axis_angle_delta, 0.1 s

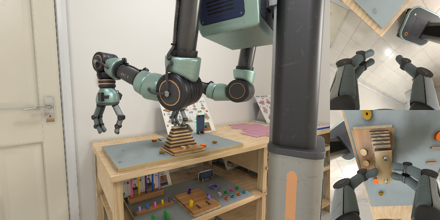R 422 -229 133, 0 1 -100, 91 -41 0, 25, tips 0 -22 130, 12 20 131, -12 20 130. L 436 199 191, 0 0 -100, -96 -27 0, 48, tips 0 33 146, 12 -32 146, -12 -32 146. Base. Camera -150 613 326, 62 -78 -10, -79 -62 -2

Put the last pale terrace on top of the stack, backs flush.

right position: 0.0 0.0 -0.5; gripper: 1.0; thumb: 0.0 1.6 -0.9; index: 0.0 -1.3 -0.6; middle: 0.0 -1.2 -0.6
left position: 0.0 0.0 0.0; gripper: 4.9; thumb: 0.0 0.0 -0.1; index: 0.0 0.0 0.0; middle: 0.0 0.0 0.0
base: 0.0 0.0 0.0
